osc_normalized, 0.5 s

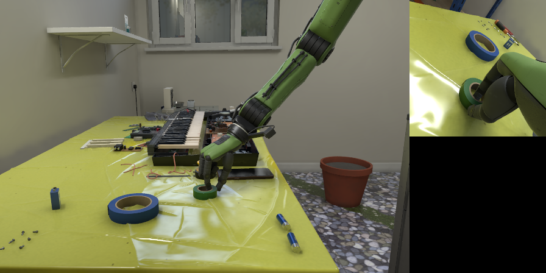R 317 -452 782, 13 -5 -99, 93 -34 14, 3, tips 15 34 125, 16 59 126, 6 44 74, -10 41 66. Camera 871 115 1091, -66 -72 -22, -73 68 -1

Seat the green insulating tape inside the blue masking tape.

[0.025, -0.001, 0.073, 0.009, 0.011, -0.042, 1.00, 0.006, 0.060, -0.024, 0.011, -0.070, -0.027, 0.001, 0.001, -0.036, 0.000, -0.001, -0.034]
